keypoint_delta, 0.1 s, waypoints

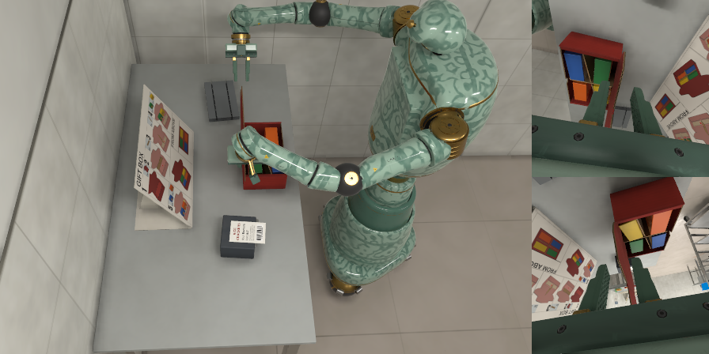R -17 1277 1298, 5 71 -70, 100 -1 6, 30. L 6 1250 900, -2 94 34, -100 0 -6, 29. Base. Camera 2352, 5 83 56, 100 -5 0

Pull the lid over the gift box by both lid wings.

R498512489501498498501498499 L498509510499501497499501497 B500500500
